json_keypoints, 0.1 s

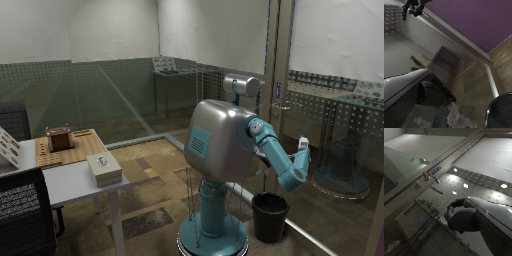R 503 -233 832, 68 45 -58, 48 32 82, 0, tips 33 78 94, 29 110 121, 6 40 64. L 509 28 587, 37 -20 -91, -44 82 -36, 0, tips 11 -45 125, 21 -47 124, 4 -52 128. Base. Camera -866 -1213 1517, 48 81 -34, 86 -52 -2
{"right": {"points": [420.8, -287.2, 901.0, 498.0, -236.4, 823.8, 507.6, -230.1, 840.2], "thumb": [32.7, 78.1, 94.5], "index": [28.6, 109.8, 121.0], "middle": [5.6, 40.5, 64.0]}, "left": {"points": [464.6, 51.9, 695.5, 504.8, 36.0, 583.1, 513.5, 19.5, 590.3], "thumb": [11.0, -45.1, 124.8], "index": [21.0, -46.7, 124.4], "middle": [3.9, -52.0, 128.2]}, "base": [0.0, 0.0, 0.000]}

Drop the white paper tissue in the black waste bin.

{"right": {"points": [420.9, -287.3, 900.6, 498.1, -236.5, 823.4, 507.7, -230.2, 839.7], "thumb": [32.9, 78.7, 94.3], "index": [27.9, 109.0, 121.8], "middle": [5.6, 40.5, 63.9]}, "left": {"points": [465.5, 28.2, 656.9, 502.5, 13.8, 543.2, 510.4, -3.4, 549.8], "thumb": [16.0, -59.1, 119.8], "index": [20.0, -39.7, 121.4], "middle": [4.6, -43.7, 124.0]}, "base": [0.2, -0.1, 0.000]}
